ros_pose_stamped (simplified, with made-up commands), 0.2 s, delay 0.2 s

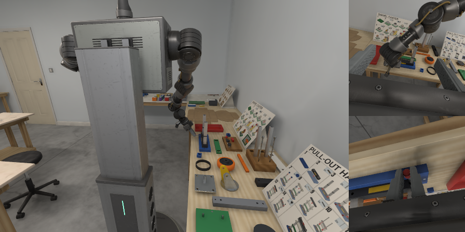R 511 -290 797, 1 -57 -82, 100 1 0, 14. L 469 72 1188, 0 -99 -15, -100 0 0, 110. Base. Camera -641 -292 1353, 94 13 -33, 13 -99 -2
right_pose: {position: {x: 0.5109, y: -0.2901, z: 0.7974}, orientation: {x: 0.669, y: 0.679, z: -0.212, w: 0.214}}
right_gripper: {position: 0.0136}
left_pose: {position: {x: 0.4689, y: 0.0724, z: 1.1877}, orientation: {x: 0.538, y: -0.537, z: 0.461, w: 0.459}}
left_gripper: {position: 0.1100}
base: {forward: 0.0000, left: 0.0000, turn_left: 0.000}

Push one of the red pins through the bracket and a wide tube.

right_pose: {position: {x: 0.5097, y: -0.2955, z: 0.7985}, orientation: {x: 0.673, y: 0.677, z: -0.210, w: 0.210}}
right_gripper: {position: 0.0000}
left_pose: {position: {x: 0.4688, y: 0.0726, z: 1.1877}, orientation: {x: 0.537, y: -0.537, z: 0.461, w: 0.458}}
